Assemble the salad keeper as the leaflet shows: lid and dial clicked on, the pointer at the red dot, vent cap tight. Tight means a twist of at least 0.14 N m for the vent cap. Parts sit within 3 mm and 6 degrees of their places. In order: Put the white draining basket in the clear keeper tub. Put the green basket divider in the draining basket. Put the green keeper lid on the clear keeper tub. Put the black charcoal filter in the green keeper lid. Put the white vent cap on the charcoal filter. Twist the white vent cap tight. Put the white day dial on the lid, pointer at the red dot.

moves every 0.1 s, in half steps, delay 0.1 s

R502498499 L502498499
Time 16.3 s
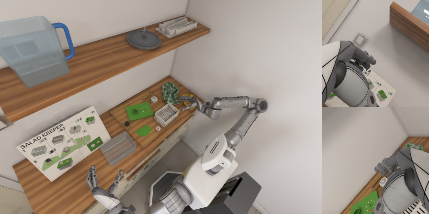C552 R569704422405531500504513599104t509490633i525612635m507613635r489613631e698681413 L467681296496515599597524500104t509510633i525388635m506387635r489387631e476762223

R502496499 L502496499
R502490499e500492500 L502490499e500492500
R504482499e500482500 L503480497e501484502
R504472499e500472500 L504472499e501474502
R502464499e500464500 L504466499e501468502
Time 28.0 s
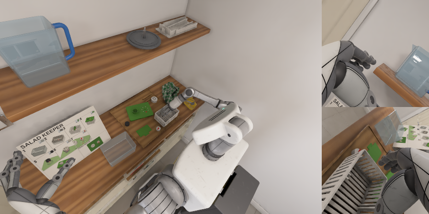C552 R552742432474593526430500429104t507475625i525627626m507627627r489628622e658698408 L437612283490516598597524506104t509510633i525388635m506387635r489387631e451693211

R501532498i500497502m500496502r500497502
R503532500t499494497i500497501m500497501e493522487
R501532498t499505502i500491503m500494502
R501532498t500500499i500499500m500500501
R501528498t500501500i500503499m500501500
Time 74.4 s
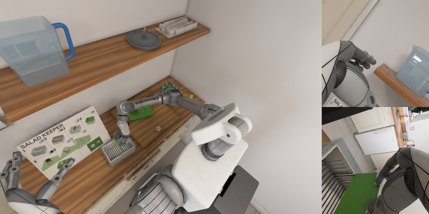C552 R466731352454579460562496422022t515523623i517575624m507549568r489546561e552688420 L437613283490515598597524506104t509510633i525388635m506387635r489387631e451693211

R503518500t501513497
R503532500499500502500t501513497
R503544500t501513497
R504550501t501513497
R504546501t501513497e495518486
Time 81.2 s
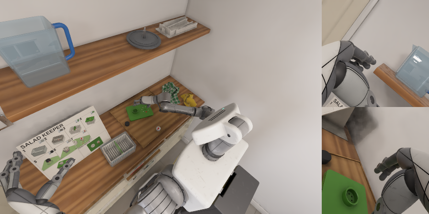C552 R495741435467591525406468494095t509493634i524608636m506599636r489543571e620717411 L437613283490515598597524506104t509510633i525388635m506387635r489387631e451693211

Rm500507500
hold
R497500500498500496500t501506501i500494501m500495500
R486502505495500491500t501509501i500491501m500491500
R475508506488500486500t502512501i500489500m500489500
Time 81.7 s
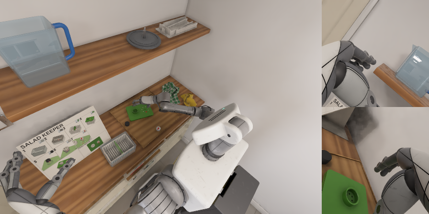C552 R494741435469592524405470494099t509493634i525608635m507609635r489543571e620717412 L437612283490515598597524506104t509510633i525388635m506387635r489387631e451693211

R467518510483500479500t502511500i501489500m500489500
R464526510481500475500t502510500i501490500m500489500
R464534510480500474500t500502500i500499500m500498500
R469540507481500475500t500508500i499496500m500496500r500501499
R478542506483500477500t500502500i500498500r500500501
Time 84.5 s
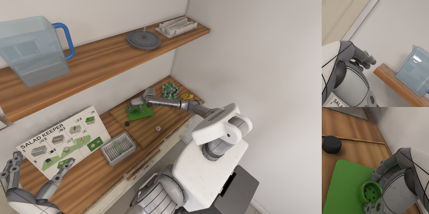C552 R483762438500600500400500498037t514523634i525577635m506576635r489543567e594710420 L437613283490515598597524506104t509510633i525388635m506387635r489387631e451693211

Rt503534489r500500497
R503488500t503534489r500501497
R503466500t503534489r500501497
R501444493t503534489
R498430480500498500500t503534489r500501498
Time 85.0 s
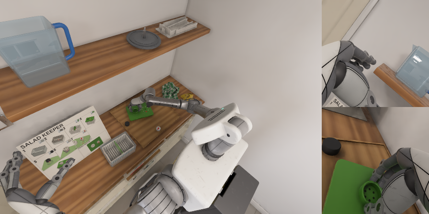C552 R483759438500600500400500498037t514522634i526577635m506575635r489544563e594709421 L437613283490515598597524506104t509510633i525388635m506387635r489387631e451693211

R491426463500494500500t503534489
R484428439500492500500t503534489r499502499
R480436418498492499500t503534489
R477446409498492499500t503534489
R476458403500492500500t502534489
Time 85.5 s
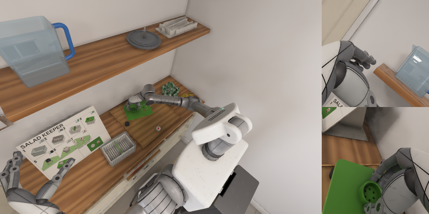C552 R480743427500600500400500494037t514522634i526577635m506575635r489546560e591705424 L437613283490515598597524506104t509510633i525388635m506387635r489387631e451693211

R474468399500490500500t502534489
R474472399500490500500t502534489
R474476396498492499500t502534489
R474482396498492499500t502534489
R474486396500490500500t502534489
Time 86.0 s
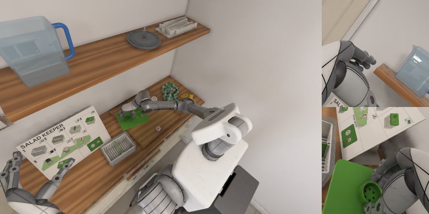C552 R472733398500600500401500485037t514522634i526577635m506575635r488547560e579708419 L437613283490515598597524506104t509510633i525388635m506387635r489387631e451693211

R474488396500490500500t502534489
R476492398498492499500t502534489
R475496395500492500500t502534489
R474498396500492500500t502534489
R476502398499492502500t502534489
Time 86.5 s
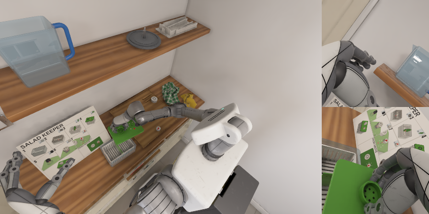C552 R464731370501600500403501477037t514522634i526577635m506575635r488547560e564711409 L437613283490515598597524506104t509510633i525388635m506387635r489387631e451693211

R476504400499490502500t502534489e447496461
R481504417500492500500t501534489e452482480
R487506439500494500500t501534489e464486485
R494504465499496502500t501534489
R500500487t501534489
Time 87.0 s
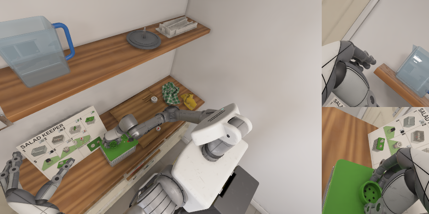C552 R458733347501600500404501471037t514522634i526577635m506575635r488547560e551710401 L437613283490515598597524506104t509510633i525388635m506387635r489387631e451693211

R502498497t501534489
Rt501534489
Rt501534489
R502500497503498500500t501534489
R502506494507498501500t501534489
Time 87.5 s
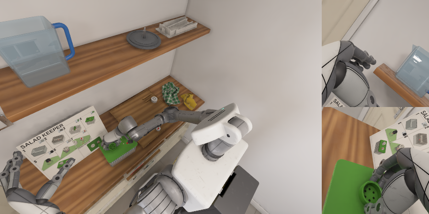C552 R457733344500600500405500470037t514522634i526577635m506575635r488547560e551710400 L437613283490515598597524506104t509510633i525388635m506387635r489387631e451693211

R501512493509500502500t501534489m500483494
R501514493509500502500t501534489
R501512493506498502500t501534489
R501510498504498501500t501534489
R503510500t501534489
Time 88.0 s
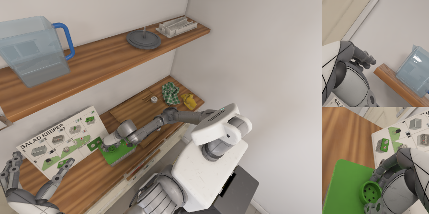C552 R456737343499600506405501468037t514522634i526577635m506575635r488547560e549711398 L437613283490515598597524506104t509510633i525388635m506387635r489387631e451693211

R503510500t500534489
R503508502t500534490
R505502509t500534490
R505498514t500534489
R503498515t500535489
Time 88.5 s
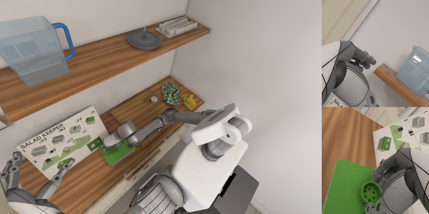C552 R456739344499600507405502468037t514522634i526576635m506575635r488547560e550711398 L437613283490515598597524506104t509510633i525388635m506387635r489387631e451693211

R503500512497500500500t500535489
R504504508494500501500t500535489
R505506504493500499500t500534489
R503506502493500499500t500534490
R502502501494500501500t500535490
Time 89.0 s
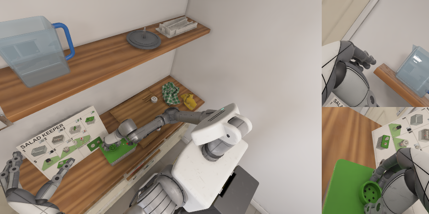C552 R456740346499600504405500468037t514522634i526576635m506575635r488547560e553712399 L437613283490515598597524506104t509510633i525388635m506387635r489387631e451693211

R503500500t500535489
Rt500535489m500484494
Rt500534489
Rt500534490
R503504500t500534489
R503508500t500535489
R503512500t500535489
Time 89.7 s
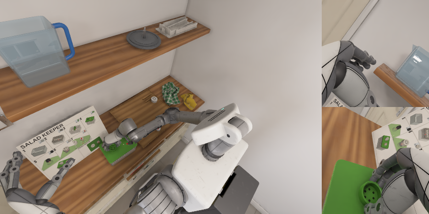C552 R456741346499600501405500468037t514522634i526576635m507575635r488547560e553713399 L437613283490515598597524506104t509510633i525388635m506387635r489387631e451693211

R503518500498500499500t500535489
R503522500t500534489
R503526500t503535489
R504528501t504535489
Rt504536489
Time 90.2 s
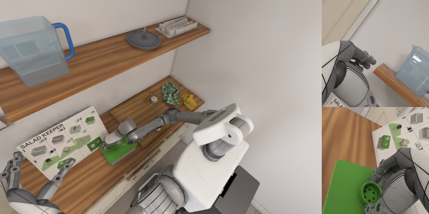C552 R456741346500600500405500468037t514521634i526576635m507574635r488547560e553712399 L438612283490515598597524506104t509510633i525388635m506387635r489387631e451693211

R504520501t504535489
R504506501t504535490
R506498499t504535489
Rt504535489
R504498498t504535489
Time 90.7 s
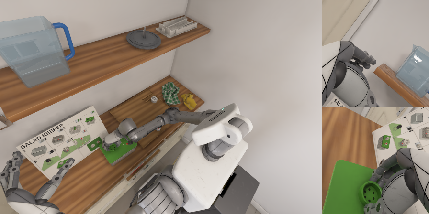C552 R456741346500600500405500468037t514521634i526576635m507574635r488547560e553713399 L437613283490515598597524506104t509510633i525388635m506387635r489387631e451693211

Rt504535489
Rt504535489
Rt503535489
R503500500t501518496i499491498m500492497
Rt500501500i500500501m500499500
Rt500499500i500501500m500501500
Ri500501500
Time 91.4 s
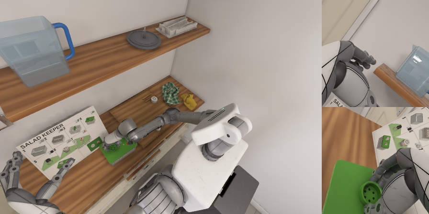C552 R456741346500600500405500468038t514521634i526576635m507575635r488547560e553713399 L437612283490515598597524506104t509510633i525388635m506387635r489387631e451693211

R504490501t500500499m500501500
R504468501i500502500m500501500
R505458509497504500500t499496500i500505500m500505500
R510464526491512498500t499494501i500509500m500509500r500498505
R518476549485520496500t499494501i500509500m500510500r501497507
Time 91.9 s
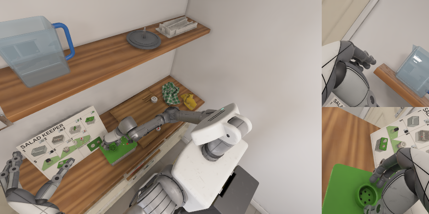C552 R457737346500600500405500469042t514519633i526579635m507577635r488547560e553711400 L437613283490515598597524506104t509510633i525388635m506387635r489387631e451693211

R525484570481524495500m500507500r501497507
R529492583478526496500r500499506
R531496590478526496500r500500504
R535500593478526498500
R535504595478526498500
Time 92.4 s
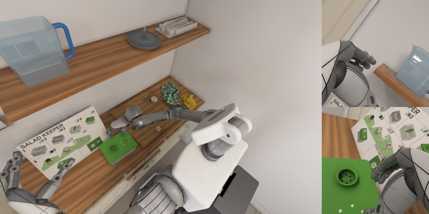C552 R463733365501598482400500491059t512513634i526588635m507588635r489543570e565713407 L437613283490515598597524506104t509510633i525388635m506387635r489387631e451693211

R536508597477528500500t500501500
R537510599479528501500
R538516598480526502500
R538520598479526504500
R536524597478528506500
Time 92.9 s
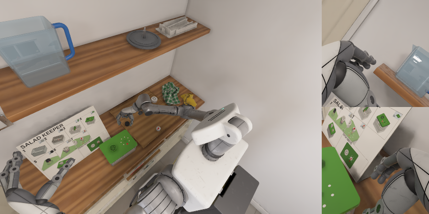C552 R471735390494592462401500516059t512513634i526588635m507588635r489544571e584716412 L437612283490515598597524506104t509510633i525388635m506387635r489387631e451693211

R536528594479528507500
R535536588481526505500
R533542581482524507500
R528542565484522508500
R520538543488518506500
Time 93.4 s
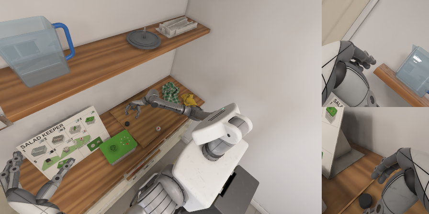C552 R480743414478583448408500539059t512513634i526588635m507588635r489544571e600719411 L437612283490515598597524506104t509510633i525388635m506387635r489387631e451693211

R511526521495510504500
hold
hold
R503498500
hold
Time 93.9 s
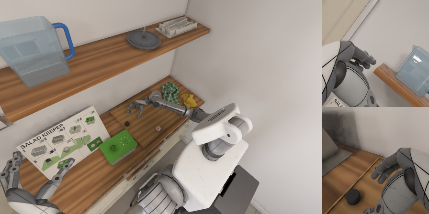C552 R482749420471579446412500547059t512513634i526588635m507588635r489544571e603721409 L437613283490515598597524506104t509510633i525388635m506387635r489387631e451693211

Rt500499500i499501500m500499500
Rt499494501i497507502m499489497
Rt498486501i495513501m498468478
Rt497481499i494520499m499463458
Rt497483498i493515498m501474453
Ri495509498
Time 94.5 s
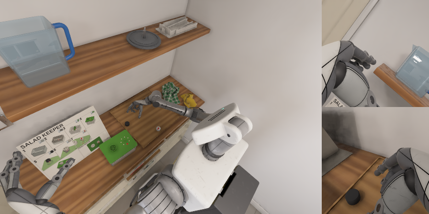C552 R482749420471579446412500547066t510497634i520607636m506552603r489544571e603721409 L437613283490515598597524506104t509510633i525388635m506387635r489387631e451693211

Rm501498487
Rm500499496
Ri500501500
R499500494500504500500t501505501i500497501m500500499
R493502487500508500500t501509501i500493501
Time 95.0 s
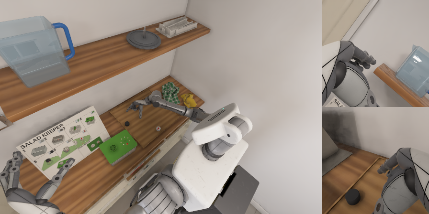C552 R482749420471579446412500547073t509490633i516612634m506547581r489544571e603721409 L437613283490515598597524506104t509510633i525388635m506387635r489387631e451693211

R484504478500514500500t502511501i500491501
R479506468500520500500t502510500i500490500
R477512464500524500500t502509500i500490500
R475516463500528500500t502509500i500490500
R479518466502528501500t502510500i500490500
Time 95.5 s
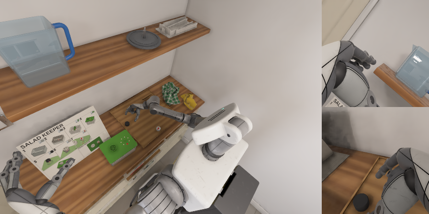C552 R476751413463579451421501561049t511506634i516596636m507547580r489544571e600728400 L437613283490515598597524506104t509510633i525388635m506387635r489387631e451693211

R480520470502526501500t500501500i500499500
R486524476499524502500t501512499i501488499m500500498r500500499
R492524484499520502500t500499500i500499500m500500499r500500501
R499524492502512501500t501502500i500497500m500500501
R500526497t500501500i500497500m500500501r500500501
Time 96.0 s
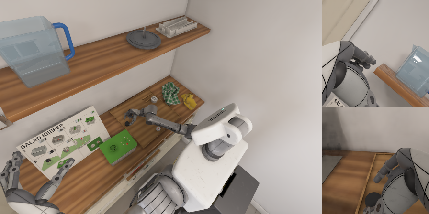C552 R471757407453578460436501577035t513515634i517586636m507547579r489543571e594737382 L437613283490515598597524506104t509510633i525388635m506387635r489387631e451693211

R503528500500502500500t501514499i501484498m500500498r500500497
R503526500t500499500i499500500m500500499r500500499
R503518500t499498500i499505500m500500501r500500501
Rr500500502
Ri500503500m500500501
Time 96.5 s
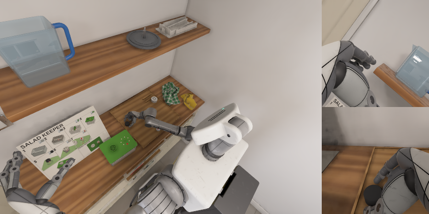C552 R471764407452578461437500578031t513517634i516582635m507547579r489543570e594738378 L437613283490516598597524506104t509510633i525388635m506387635r489387631e451693211

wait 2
Rt501505500i500496500
Rt501508500i500493500
Rt502511500i500490500
Rt502510500i500489500
Rt501509500i500489500
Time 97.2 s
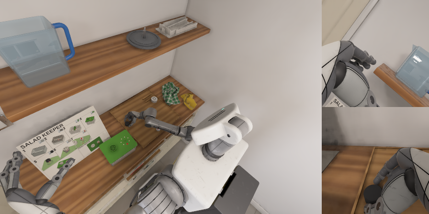C552 R471764407452579461437500578026t514522634i516581636m507547580r489544572e594738378 L437613283490515598597524506104t509510633i525388635m506387635r489387631e451693211

Rt500501499i501496499m500500499r500500499
Rt500505498i501492497m500500497r500500497
Rt501511497i502488497m500500496
Rt501512497i501490497r500500497
Rt501513497i501490498m500500497r500500497
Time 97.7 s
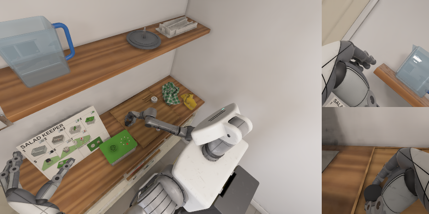C552 R471764407452579461437500578017t515526634i517573635m507547578r489544570e594738378 L437613283490515598597524506104t509510633i525388635m506387635r489387631e451693211

Rt501513497i501489497m500500497r500500497
Rt501512497m500500497r500500497
Rt501512497m500500497r500501497
R503488500t501512497m500500497r500501497
R503468500t501512498m500500497r500501497
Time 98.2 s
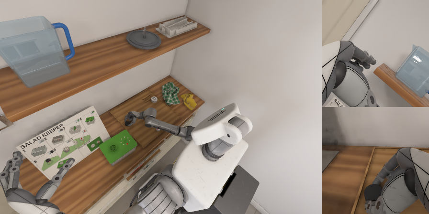C552 R471764407452579461437500578016t515528633i517573635m507547573r489544564e594738378 L437613283490515598597524506104t509510633i525388635m506387635r489387631e451693211

R501448498t501512498m500500497r500501497
R501436493500496500500t501512497m500501497
R496426479500494500500t501512497r500501499e486488527
R493418464500490500500t501512497m500501499r500501499
R489420446500486500500t501512497
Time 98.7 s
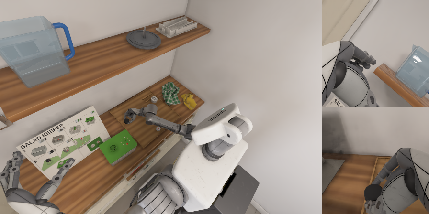C552 R470752406452579460436500577017t515528634i517573635m507548569r489545561e592737381 L437613283490515598597524506104t509510633i525388635m506387635r489387631e451693211

R485428431500484500500t501512497
R483438421500484500500t501512497
R482450413498482499500t501512497e469484524
R480462408498482499500t501512497e470482525
R481472407500482500500t501512497e467482523
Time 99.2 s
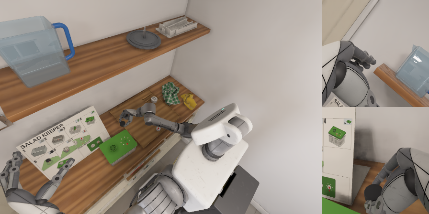C552 R466732386459579454426500567017t515528634i517573635m507548568r489546560e585734385 L437613283490515598597524506104t509510633i525388635m506387635r489387631e451693211

R481478404499482502500t501512497e465484519
R479484403499482502500t501512497e463480522
R478494404497480500500t501512497e461480518
R480500408498480499500t501512497e461478518
R484506422500484500500t501512497e467478517
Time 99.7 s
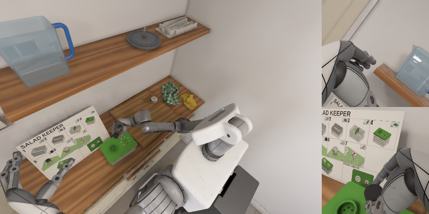C552 R460728360467579448416500554017t515528634i517573635m507548568r489546560e576730390 L437613283490515598597524506104t509510633i525388635m506387635r489387631e451693211

R490508444499488502500t501512497e477486507
R495506468499492502500t501512497
R500502487t501512497
R502500497499498502500t501512497
Rt501512497
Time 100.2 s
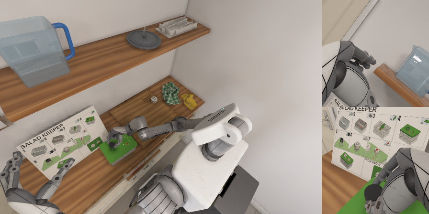C552 R457730346472579445411500545017t515528634i517573635m507548568r489546560e570727391 L437613283490515598597524506104t509510633i525388635m506387635r489387631e451693211

R503498502t501512497
R504506501498500499500t501512497
R506522499498498499500t501512497
R506530499498496499500t501512497
R506526499498498499500t501512497
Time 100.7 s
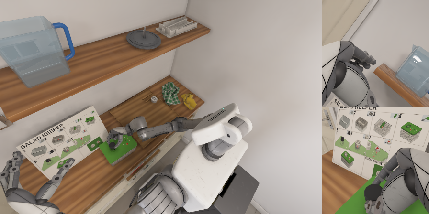C552 R457731346473578444411501545017t515528634i517573635m507548568r489546560e572728391 L437613283490515598597524506104t509510633i525388635m506387635r489387631e451693211

R504520501t501512497
R503518500t501512497
R503514500t501512497
R503506500t501512497
Rt501512498
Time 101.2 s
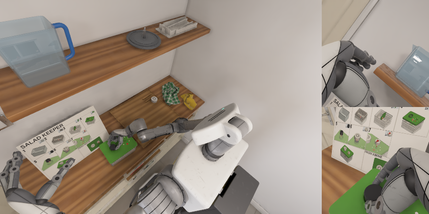C552 R457738346474578443410502544017t515528634i517573635m507548568r489546560e574729390 L437613283490515598597524506104t509510633i525388635m506387635r489387631e451693211

Rt501512498
Rt501513498
Rt500507499i500494499
R504504498t500500499i500501500
Rt500500499
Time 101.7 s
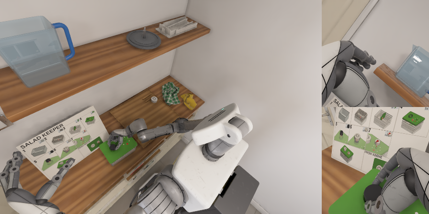C552 R457738346474578444410501544017t515527634i517573635m507548568r489546560e574729390 L437613283490515598597524506104t509510633i525388635m506387635r489387631e451693211

Rt500500499i500501500
R503490500t500500499i500502500
R503468500t500499500
R505456509502494497500t499496500i499506500m500500501r500500501
R516464528509484495500t499492501i500509501m500499506r500498505
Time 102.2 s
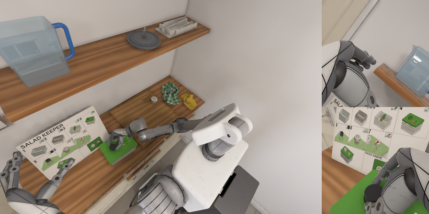C552 R457735346474578443410501544020t514525633i517575635m507548568r489546560e573728390 L437613283490515598597524506104t509510633i525388635m506387635r489387631e451693211

R528474549515476491500t499492501i500509501r500497507
R536480568517472491500i500505500m500500507r500497507
R542484580520470490500m500500506r500499506
R545486586522468492500m500500505r500500504e522424593
R548488588521468493500i500501500m500500503e529422586
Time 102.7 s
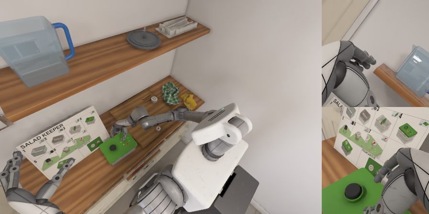C552 R465730360491587451403503524034t513516634i517585635m507547577r489543568e573715409 L437613283490515598597524506104t509510633i525388635m506387635r489387631e451693211

R552490593521468493500m500500502r500500501
R555492596522468494500r500500501
R553494594521470496500
R553496594520470498500
R553498594521470499500
